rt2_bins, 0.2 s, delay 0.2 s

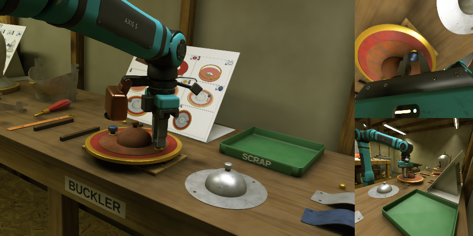R 511 218 59, 0 0 -100, -24 -97 0, 23. Camera 58 -403 342, 61 74 -28, 79 -61 7

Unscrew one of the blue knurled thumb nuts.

0 128 128 128 128 128 128 254
